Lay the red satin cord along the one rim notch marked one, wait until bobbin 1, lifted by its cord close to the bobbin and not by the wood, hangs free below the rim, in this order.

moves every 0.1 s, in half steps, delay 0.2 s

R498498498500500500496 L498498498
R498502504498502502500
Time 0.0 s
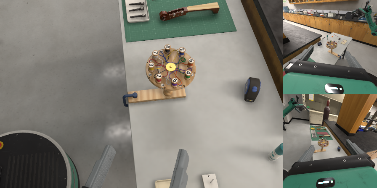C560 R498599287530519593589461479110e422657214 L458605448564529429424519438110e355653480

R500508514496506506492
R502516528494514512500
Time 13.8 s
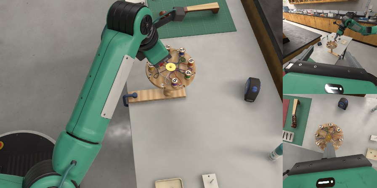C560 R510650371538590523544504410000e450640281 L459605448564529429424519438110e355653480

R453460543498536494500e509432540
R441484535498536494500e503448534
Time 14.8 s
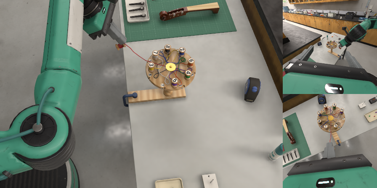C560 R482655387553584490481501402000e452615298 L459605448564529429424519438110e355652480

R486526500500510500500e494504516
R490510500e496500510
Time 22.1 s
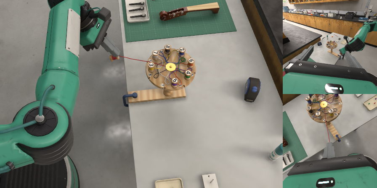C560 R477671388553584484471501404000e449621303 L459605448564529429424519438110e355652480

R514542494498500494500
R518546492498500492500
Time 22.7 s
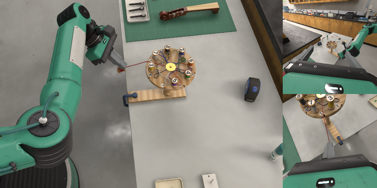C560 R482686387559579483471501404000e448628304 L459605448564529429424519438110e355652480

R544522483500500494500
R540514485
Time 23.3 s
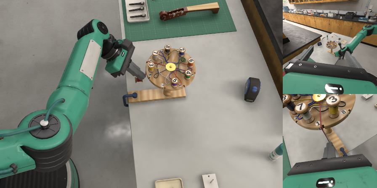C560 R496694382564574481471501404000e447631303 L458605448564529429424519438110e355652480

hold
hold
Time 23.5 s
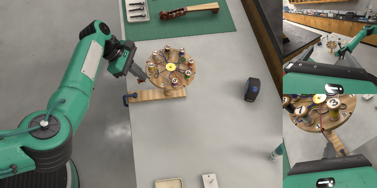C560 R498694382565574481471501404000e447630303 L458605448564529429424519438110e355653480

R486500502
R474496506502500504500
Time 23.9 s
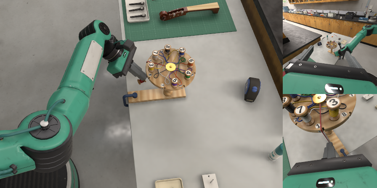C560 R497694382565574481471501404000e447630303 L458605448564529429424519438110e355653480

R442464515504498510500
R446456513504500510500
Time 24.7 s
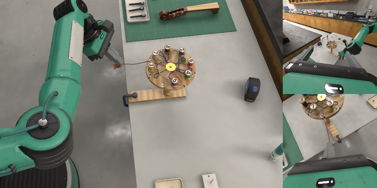C560 R478678387554583485472501404000e449624302 L458605448564529429424519438110e355653480

R496468498500500502500
R496476498
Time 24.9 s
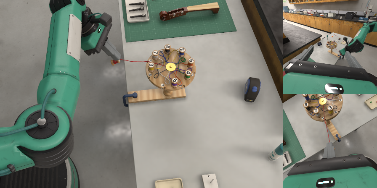C560 R477672387553584485472501404000e450622302 L458605448564529429424519438110e355653480

hold
R498496498
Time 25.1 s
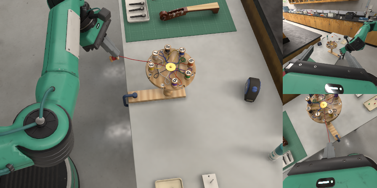C560 R477668387552584485472501404000e450620302 L458605448564529429424519438110e355653480

hold
hold
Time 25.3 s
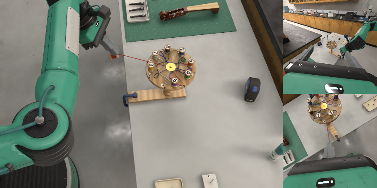C560 R476667387552584485472501404000e450619302 L458605448564529429424519438110e355653480

hold
hold
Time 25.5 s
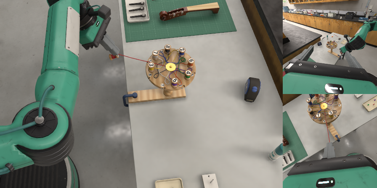C560 R477667387552584485472500404000e450619302 L458605448564529429424519438110e355653480

R498506498
R496516498500502498500
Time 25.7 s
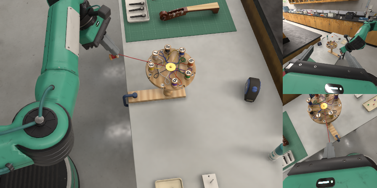C560 R477667387552584485472500404000e450619302 L458605448564529429424519438110e355653480

R498526498500502496500
R500534498500500496500
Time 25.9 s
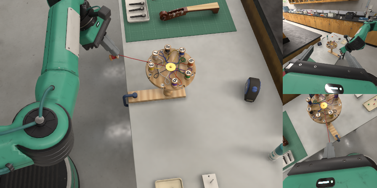C560 R477668387552584485472500404000e450620302 L458605448564529429424519438110e355653480

R502538498500500496500
R506540496498500494500
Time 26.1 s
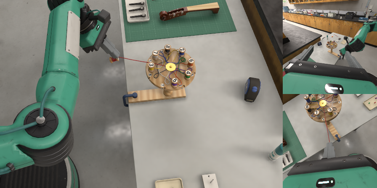C560 R477672387553583485471501404000e450621303 L458605448564529429424519438110e355653480

R514542494498500492500
R520546490498500492500
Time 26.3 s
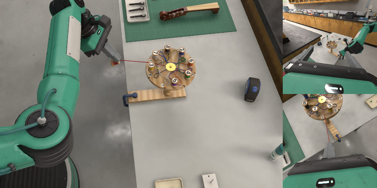C560 R477676387554582484471501404000e449623303 L458605448564529429424519438110e355653480

R530548489498500490500
R538548487498500490500
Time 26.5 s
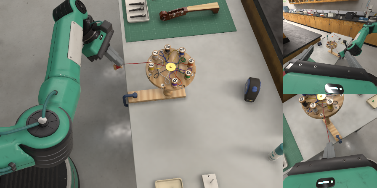C560 R479681387557581484471501404000e448625303 L458605448564529429424519438110e355653480

R542540483498500490500
R546532483498500492500
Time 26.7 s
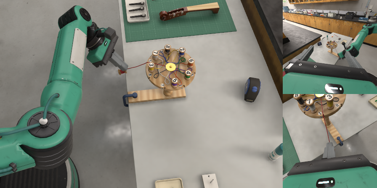C560 R483687386560578483471501404000e448628303 L458605448564529429424519438110e355653480

R546522483498500494500
R540512485
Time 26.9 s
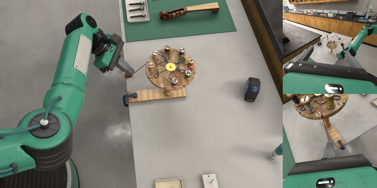C560 R488692384563576482471501404000e447630303 L458605448564529429424519438110e355652480

R528506488
R518502492
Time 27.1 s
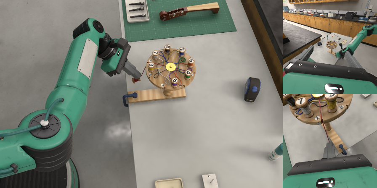C560 R494694383564575481471501404000e447631303 L458605448564529429424519438110e355652480

R508500494
hold
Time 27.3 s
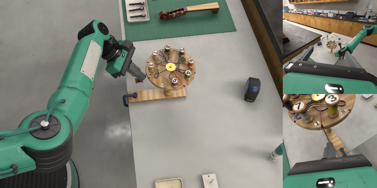C560 R497694382564574481471501404000e447631303 L458605448564529429424519438110e355653480

R498500498
hold
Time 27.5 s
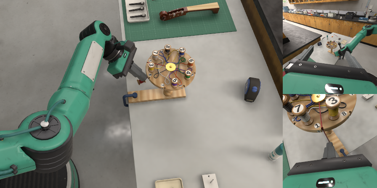C560 R497694382564574481471501404000e447631303 L458605448564529429424519438110e355653480

hold
hold
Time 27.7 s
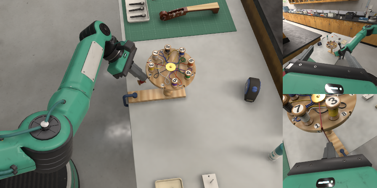C560 R497694382564574481471501404000e447631302 L458605448564529429424519438110e355653480

hold
hold
hold
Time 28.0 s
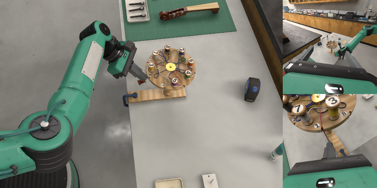C560 R497694382564574481471501404000e447631303 L458605448564529429424519438110e355653480

hold
hold
hold
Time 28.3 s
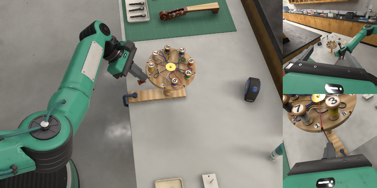C560 R497694382564574481471501404000e447631303 L458605448564529429424519438110e355653480

hold
hold
hold
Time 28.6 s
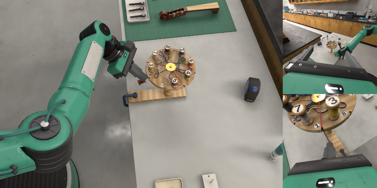C560 R497694382564574481471501404000e447631303 L458605448564529429424519438110e355653480

hold
hold
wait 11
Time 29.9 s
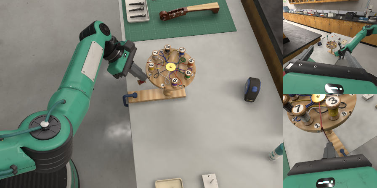C560 R497694382564574481471501404000e447631303 L458605448564529429424519438110e355653480

hold
hold
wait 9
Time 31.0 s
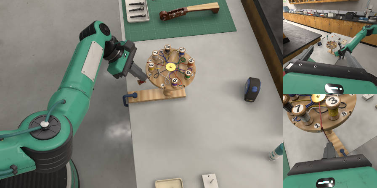C560 R497694382564574481471501404000e447631303 L458605448564529429424519438110e355653480

hold
hold
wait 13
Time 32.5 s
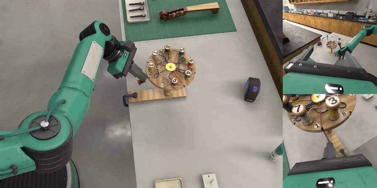C560 R497694382564574481471501404000e447631303 L458605448564529429424519438110e355653480

hold
R498500498500500500525
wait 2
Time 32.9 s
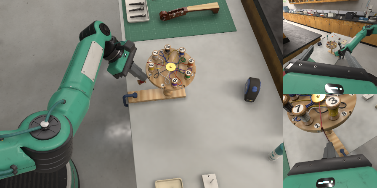C560 R497694382564574481471501404000e447631303 L458605448564529429424519438110e355653480

hold
R496496498500500500505
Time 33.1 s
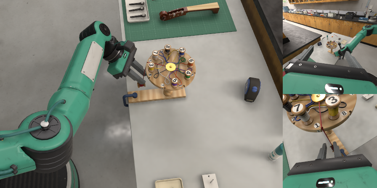C560 R497695382564574481471501404025e447631303 L458605448564529429424519438110e355653480

R488490500
R478484506502500500509
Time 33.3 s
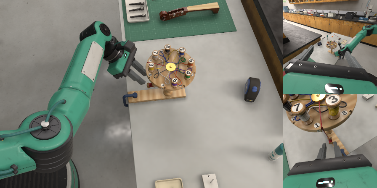C560 R497695382564574481471501404025e447631303 L459605448564529429424519438110e355653480

R464472509
R452462511500500500508
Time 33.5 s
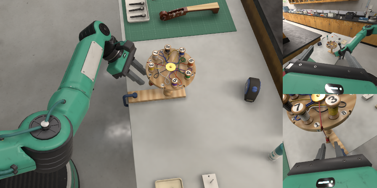C560 R497694382564574481471501404030e447631303 L458605448564529429424519438110e355653480

R448446513
R446430515500500500509
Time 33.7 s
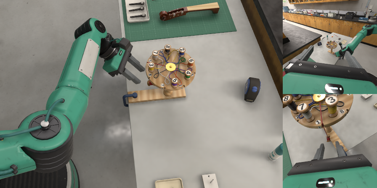C560 R493692383564575482471501404039e448630302 L459605448564529429424519438110e355653480

R448416513
R450412511498500500504e504450516
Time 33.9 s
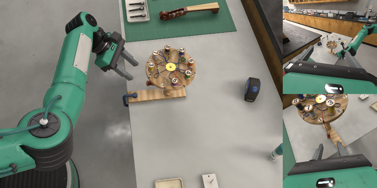C560 R487686385564574482471501404047e448627303 L458605448564529429424519438110e355653480

R458424509e502450518
R468442507e500464512
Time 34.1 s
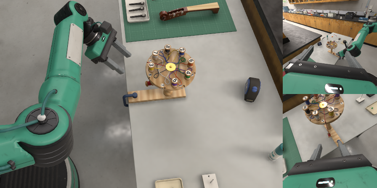C560 R481677386564574482471502404056e449623304 L458605448564529429424519438110e355653480

R482466504
hold
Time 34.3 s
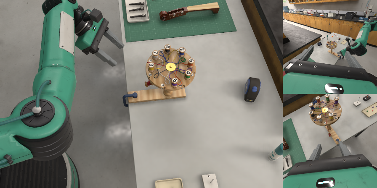C560 R477669388565574482471501404060e449617305 L458605448564529429424519438110e355652480

hold
hold
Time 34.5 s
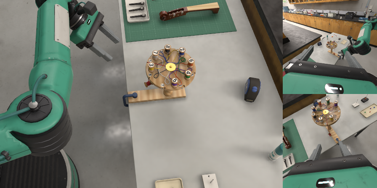C560 R475665388564574482471501404060e449615306 L458605448564528429424519438110e355653480

hold
hold
